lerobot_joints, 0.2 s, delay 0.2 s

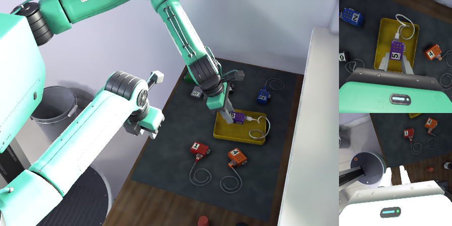R joints 104 27 -91 103 -75 77 -4, 543 -4 227, 4 27 -96, 99 -17 -1, 26. L joints 103 40 -121 92 73 -52 65, 731 264 54, 46 3 -89, 6 -100 0, 34. Torso joints 523. Camera 797 -540 941, -22 64 -74, 96 28 -4
{"right_j1.pos": 103.9, "right_j2.pos": 27.2, "right_j3.pos": -91.0, "right_j4.pos": 103.4, "right_j5.pos": -75.4, "right_j6.pos": 76.6, "right_j7.pos": -3.9, "right_grip.pos": 23, "left_j1.pos": 102.9, "left_j2.pos": 39.9, "left_j3.pos": -121.4, "left_j4.pos": 91.6, "left_j5.pos": 72.6, "left_j6.pos": -51.7, "left_j7.pos": 64.7, "left_grip.pos": 31, "t1.pos": 523.2}

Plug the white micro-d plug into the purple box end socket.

{"right_j1.pos": 103.9, "right_j2.pos": 27.2, "right_j3.pos": -91.0, "right_j4.pos": 103.4, "right_j5.pos": -75.4, "right_j6.pos": 76.6, "right_j7.pos": -3.9, "right_grip.pos": 23, "left_j1.pos": 100.2, "left_j2.pos": 39.5, "left_j3.pos": -121.8, "left_j4.pos": 91.5, "left_j5.pos": 68.7, "left_j6.pos": -50.2, "left_j7.pos": 67.5, "left_grip.pos": 0, "t1.pos": 523.3}
